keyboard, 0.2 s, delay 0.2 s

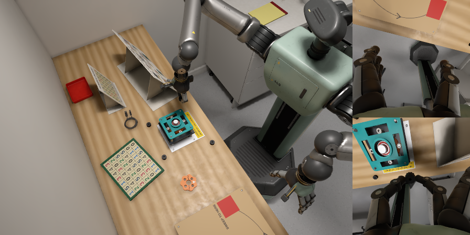R -15 1028 732, -2 100 2, -38 -3 92, 20, tips 0 -22 146, 23 106 126, 0 16 147, -23 103 128. L 367 945 256, 0 100 0, -60 0 80, 126, tips 0 76 145, 23 -74 147, 0 -74 147, -23 -74 147. Base. Camera 1222, -3 86 51, 100 4 0

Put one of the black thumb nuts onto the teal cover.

R> a1 f15 s5 i1 q17 x15
